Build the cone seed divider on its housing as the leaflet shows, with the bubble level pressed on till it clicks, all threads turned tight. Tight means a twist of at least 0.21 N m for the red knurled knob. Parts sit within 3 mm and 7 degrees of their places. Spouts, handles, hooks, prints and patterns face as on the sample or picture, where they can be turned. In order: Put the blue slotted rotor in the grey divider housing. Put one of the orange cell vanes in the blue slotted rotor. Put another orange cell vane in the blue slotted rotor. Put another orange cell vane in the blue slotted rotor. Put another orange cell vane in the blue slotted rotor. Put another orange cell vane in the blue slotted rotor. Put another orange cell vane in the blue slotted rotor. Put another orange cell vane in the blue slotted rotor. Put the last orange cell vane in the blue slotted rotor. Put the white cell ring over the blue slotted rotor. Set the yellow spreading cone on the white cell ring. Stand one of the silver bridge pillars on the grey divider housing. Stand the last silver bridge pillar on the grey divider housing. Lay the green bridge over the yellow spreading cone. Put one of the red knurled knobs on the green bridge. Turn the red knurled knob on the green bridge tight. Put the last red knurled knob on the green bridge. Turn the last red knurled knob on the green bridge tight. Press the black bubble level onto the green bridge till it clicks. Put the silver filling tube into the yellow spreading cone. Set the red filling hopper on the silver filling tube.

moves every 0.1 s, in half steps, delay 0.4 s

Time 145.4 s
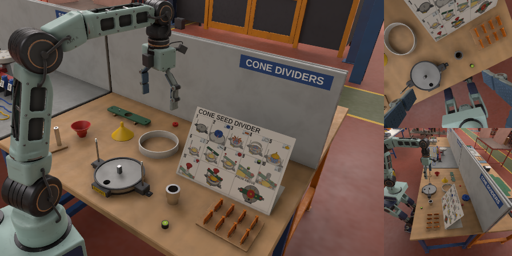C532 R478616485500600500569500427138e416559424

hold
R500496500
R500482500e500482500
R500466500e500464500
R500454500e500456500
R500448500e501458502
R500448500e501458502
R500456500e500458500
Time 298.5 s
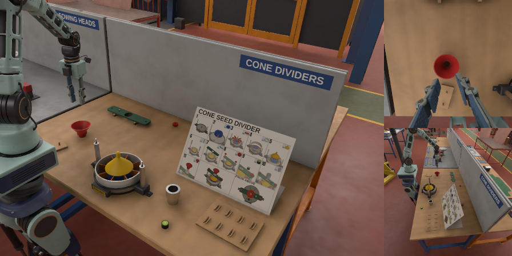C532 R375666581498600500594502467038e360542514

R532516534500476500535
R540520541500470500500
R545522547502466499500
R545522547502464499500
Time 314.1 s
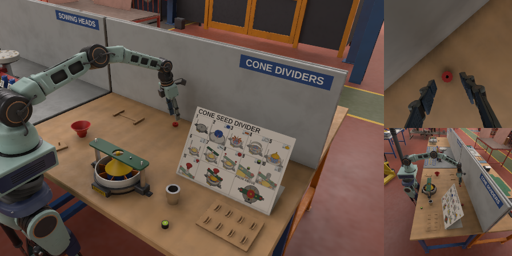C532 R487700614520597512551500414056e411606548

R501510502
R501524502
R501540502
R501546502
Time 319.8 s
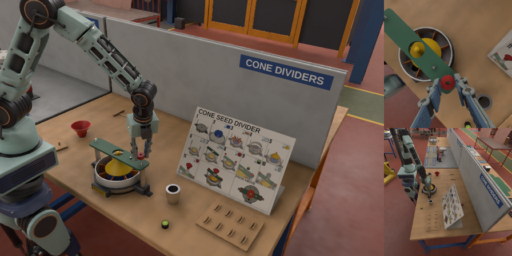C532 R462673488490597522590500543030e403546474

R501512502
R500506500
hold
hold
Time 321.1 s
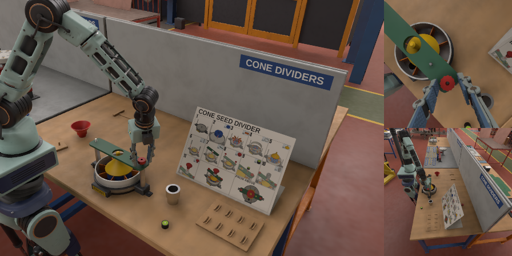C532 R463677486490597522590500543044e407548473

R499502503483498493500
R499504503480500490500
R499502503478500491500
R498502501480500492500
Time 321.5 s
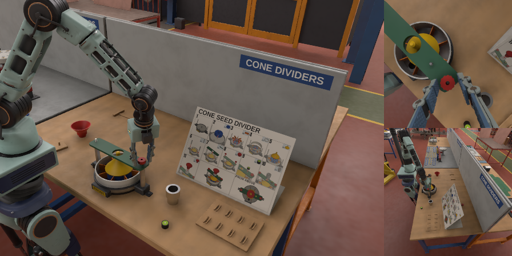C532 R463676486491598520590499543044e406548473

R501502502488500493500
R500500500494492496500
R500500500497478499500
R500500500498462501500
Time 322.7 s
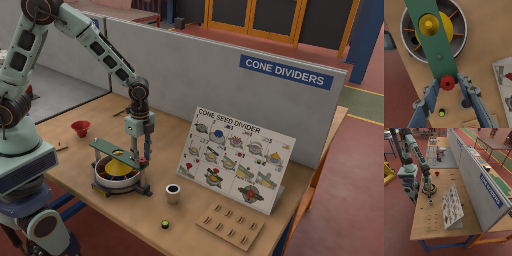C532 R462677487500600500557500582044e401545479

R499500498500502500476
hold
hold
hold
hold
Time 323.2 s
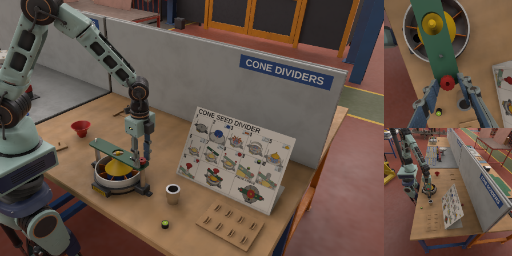C532 R462677487500600500556500583042e401545479

hold
R500500500500504500500
R500500500500522500500
R500500500500544500500
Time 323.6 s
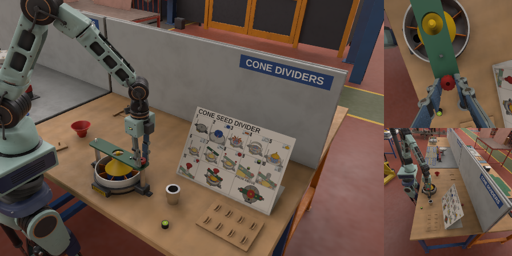C532 R462677487500600500556500583030e401545479

R500500500500572500500
R500500500500596500500
R500500500500606500500
R500500500500606500500
R500500500500608500500
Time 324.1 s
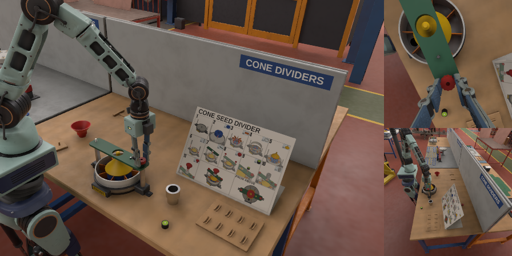C532 R462677487500600500569500573030e401545480

R500500500500610500500
R500500500500608500500
R502500499500608500500
R502500499500610500500
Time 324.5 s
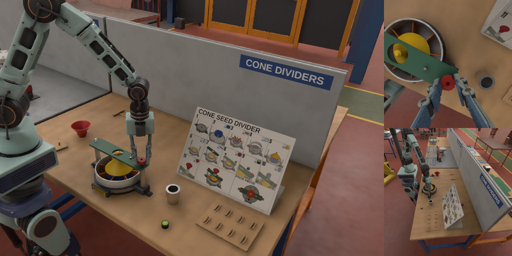C532 R462677487500600500600500496030e400545486

R502500499500610500500
R502500499500608500500
R502500499500610500500
R502500499500606500500e499508536
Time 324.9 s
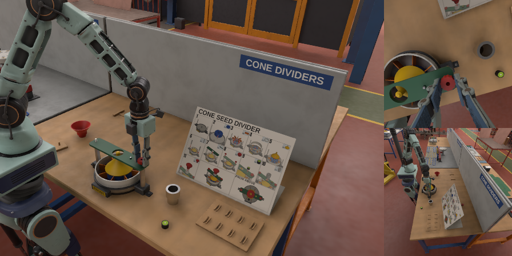C532 R462677487500600500573500432030e400545489

R502500499500606500500
R502500499500608500500
R502498499500608500500
R502498499500610500500
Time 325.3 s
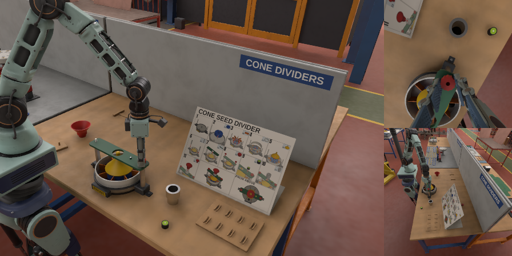C532 R462677487500600501490501401030e400547497

R502498499500610500500
R502498499500610500500
R502498499500610500500
R502498499500606500500
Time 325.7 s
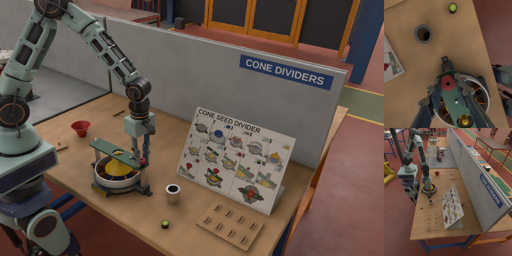C532 R462677487500600501421500438030e400549505

R502498499498602501500
R502498499498584501500
R500498500500560500514
R499498498500534500500
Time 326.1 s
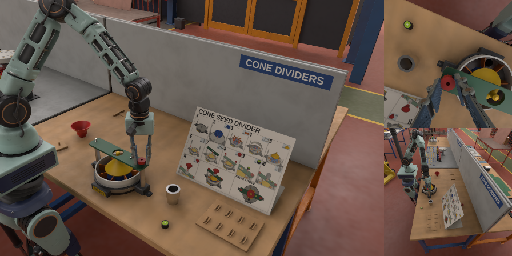C532 R462678487500600501401500515030e399552513

hold
R500502500
R500502500500494500500
R500500500500478500500
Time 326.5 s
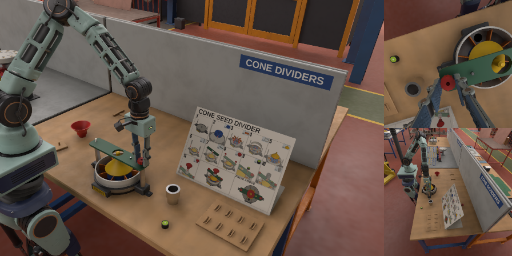C532 R462677487500600501422500562031e399554517

R500500500500456500500
R500500500500428500500
R498500501500406500500
R500500500500396500500
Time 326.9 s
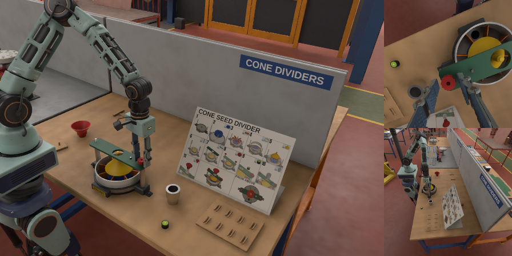C532 R462677487500600501424500565044e399555518

R500500500500392500500
R500500500500394500500
R500498500500390500500e501488471
R500500500500392500500
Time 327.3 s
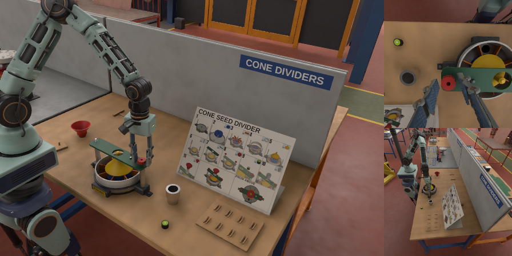C532 R462677487500600501402500521044e399552512

R500500500500390500500
R499500498500390500500
R500500500500390500500
R500500500500394500500
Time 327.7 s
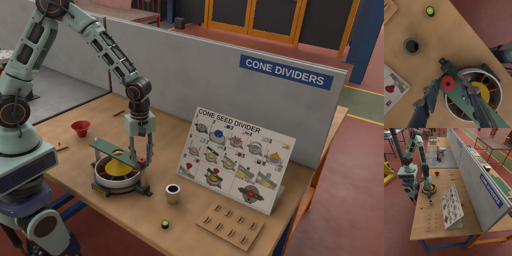C532 R462677487500600500417500444044e400549504

R500500500500394500500
R500500500500390500500
R500500500500392500500
R500500500501394502500
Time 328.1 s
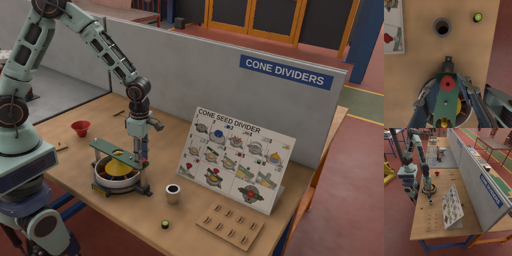C532 R462677487500600500485500401044e400546497

R500500500501392502500
R500500500502390499500
R500500500502392499500
R500500500500394500500
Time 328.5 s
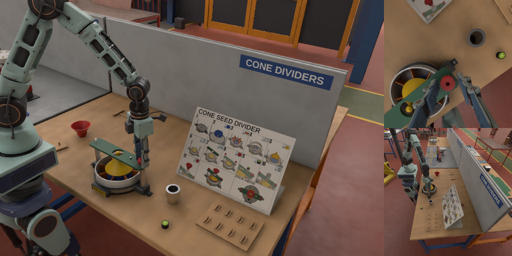C532 R462677487500600500561500421044e400545491

R501500502500390500500
R500500500500390500500
R499498498502392499500
R500500500502394499500
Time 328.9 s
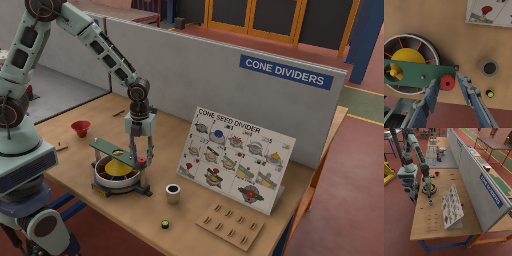C532 R462677487500600501599500489044e401545485

R500500500500400500500
R500500500500418500500
R500500500500440500500
R500500500500468500500
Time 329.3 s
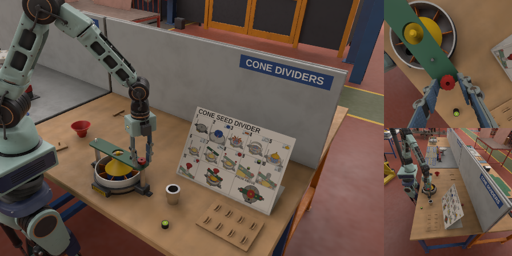C532 R462677487500600501575500566044e401545480

hold
hold
hold
R500502500502494499500
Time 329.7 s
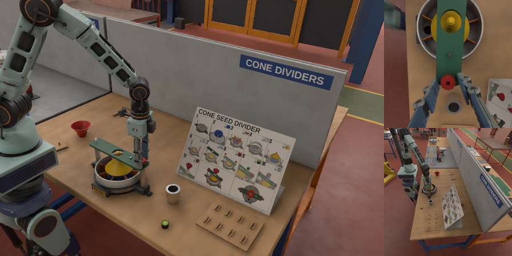C532 R462677487499600500523500597044e402545476

R500502500501486497476e497500504
hold
R501500502500496500500
R500500500
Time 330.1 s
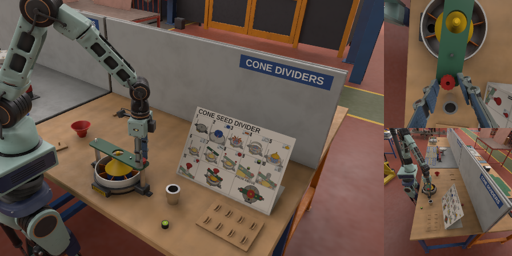C532 R462677487499600500519500598044e402545475

hold
hold
R500500500500504500500
R500500500500522500500
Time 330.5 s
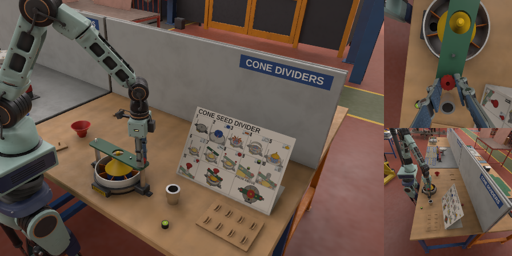C532 R462677487500600501512499599030e401545476

R500500500500546500500
R500500500500572500500
R500500500500594500500
R500500500501604502500
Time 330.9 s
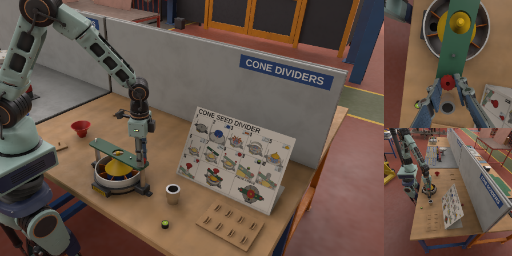C532 R462677487500600501515499599030e401545476

R500500500501606502500
R501500502500610500500
R501500502500610500500
R501500502501610502500
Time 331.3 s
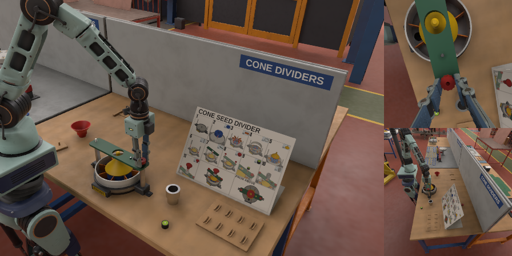C532 R462678487500600501560499580030e401545479

R501500502501608502500
R503500501501608502500
R503500501501610502500
R503500501501608502500
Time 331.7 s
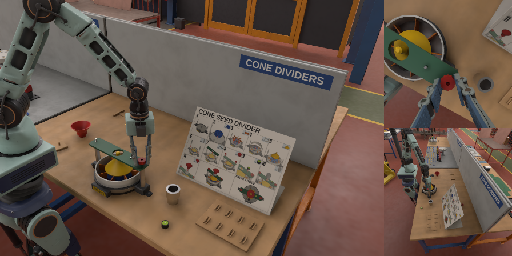C532 R462678487500600501600500502030e401545485

R503500501501606502500
R503498501501608502500
R503498501500608500500
R503498501500608500500
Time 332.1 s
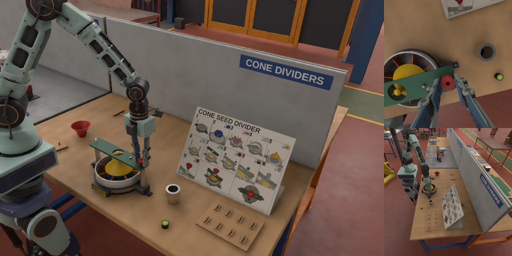C532 R462678487500600500577500436030e400545489

R504498498502608499500
R504498498500608500500e499510536
R504498498500608500500
R502498499500610500500
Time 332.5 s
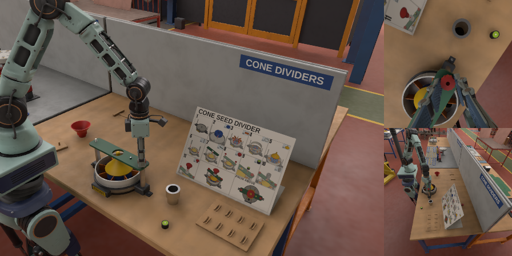C532 R462678487500600500497500400030e400547497

R502498499500610500500
R502498499500608500500
R502498499500608500500
R501498497500606500500
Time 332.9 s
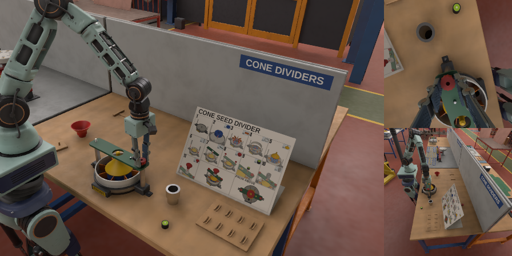C532 R462678487500600501433500426030e400548502

R501498497500604500500
R501498497498584501500
R501498497498560501514
R501498497500532500500
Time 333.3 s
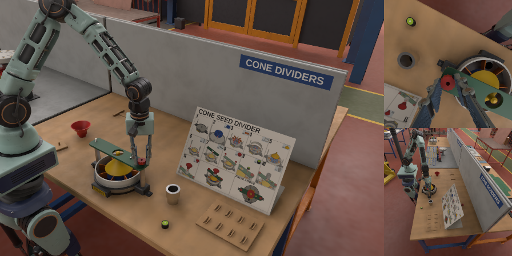C532 R462678487500600501400500498030e400551510

hold
R498500501
R498500501498496501500
R498500501498478501500
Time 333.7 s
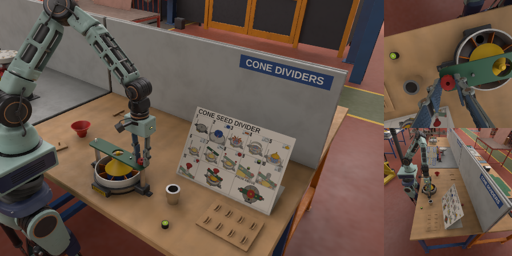C532 R463678487500600501420500560033e400554517

R500500500500454500500
R500500500500428500500
R499500498500406500500
R500500500500396500500
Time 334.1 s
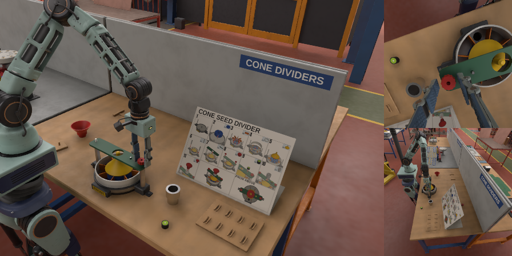C532 R462677487500600501420500560044e399554517

R500500500500392500500e501486466
R500500500500392500500
R500500500500390500500
R500500500500392500500
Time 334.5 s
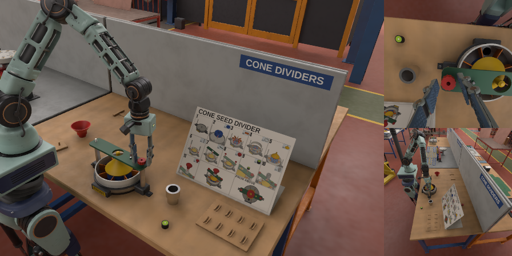C532 R462678487500600500400500504044e399550509

R500500500500394500500
R500500500500392500500
R500500500500392500500
R500500500500394500500
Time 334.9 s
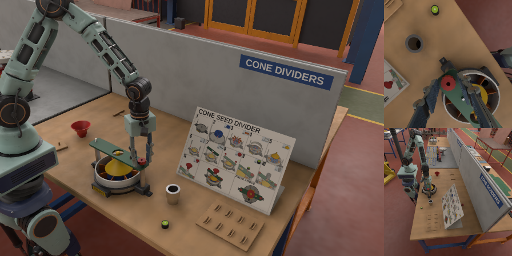C532 R462678487500600500422500438044e400548504

R500500500500392500500
R500500500500392500500
R500500500500390500500
R500500500500390500500
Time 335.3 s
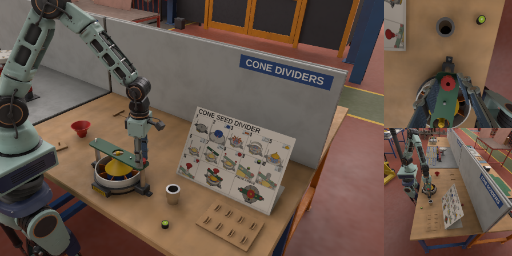C532 R462678487500600500491500400044e400546496

R500500500500392500500
R500500500500390500500
R500500500500392500500
R500500500500392500500
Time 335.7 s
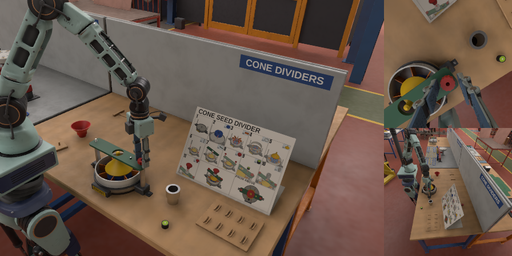C532 R462678487500600500566500425044e400545490

R500500500500392500500
R500500500500392500500
R500500500500394500500e500500482
R500500500500396500500
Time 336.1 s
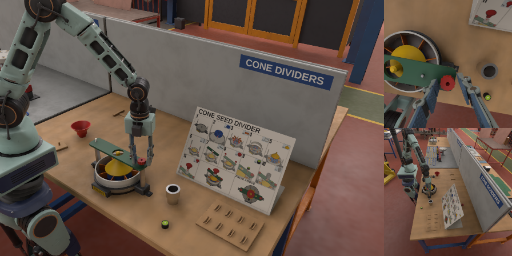C532 R462678487500600500600500497044e401545484

R500500500502398499500
R500500500502418499500
R500500500500440500500
R500500500500468500500
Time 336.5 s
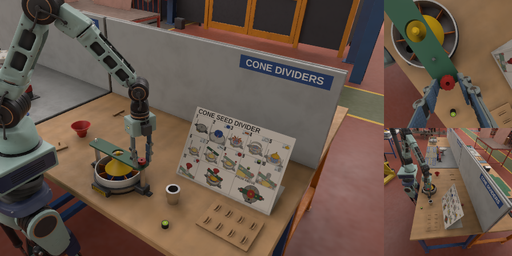C532 R462678487500600500563500577044e401545479

hold
hold
hold
R500500500498496501500
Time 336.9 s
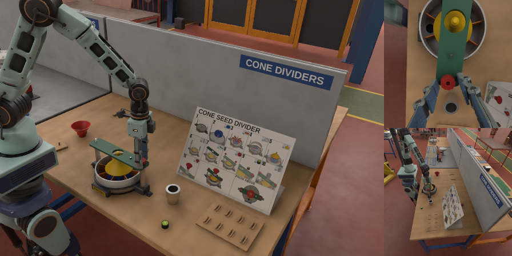C532 R462678487500600501514499599044e402545475

R500502500498492501476
hold
R500500500500498500500
hold
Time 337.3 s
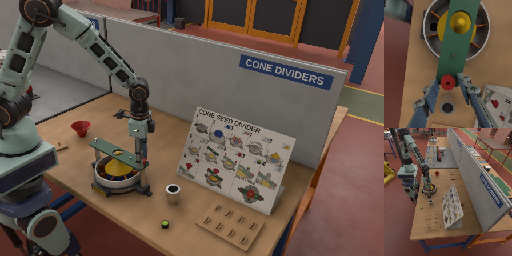C532 R462678487500600501512499599044e402545475

hold
hold
R500500500500504500500
R500500500500522500500
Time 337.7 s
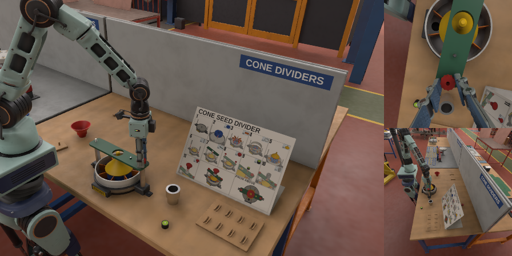C532 R462678487500600500509500600030e402545475

R500500500500544500500
R500500500500572500500
R500500500500594500500
R500500500500602500500
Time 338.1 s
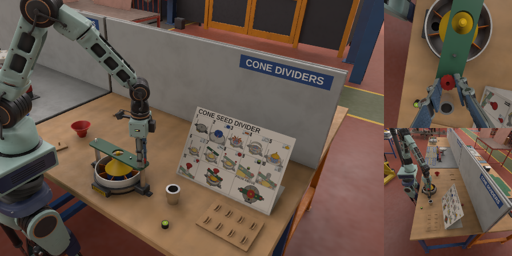C532 R462678487500600500511500599030e402545476

R500498500500608500500
R500498500500608500500
R501498502500610500500
R501498502498610501500
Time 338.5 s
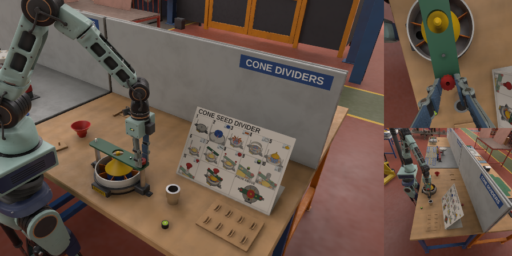C532 R462678487500600500556500583030e402545479

R501498502498610501500
R501498502500606500500
R503498501499608498500
R503498501500610500500
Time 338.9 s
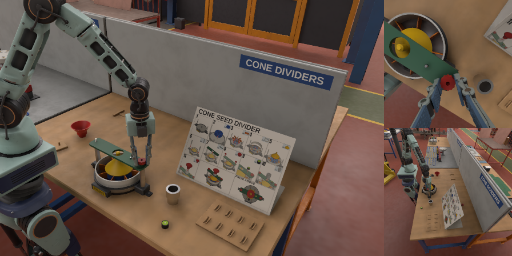C532 R462678487500600501598500517030e401545483

R503498501500610500500e499504534
R503498501497610499500
R503498501497610499500
R504498500499608498500
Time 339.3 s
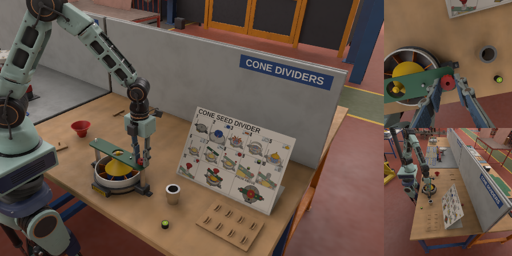C532 R462678487500600500580500440030e401545489

R504498498499608498500
R504498498499610498500
R504498498497608499500
R504498498497608499500
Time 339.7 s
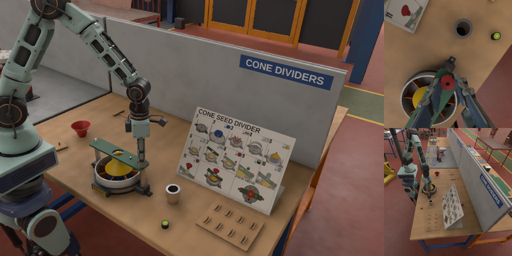C532 R462678487499600500511500401030e400547496

R504498498497606499500
R503498496497610499500
R503498496498610501500
R501496497498606501500
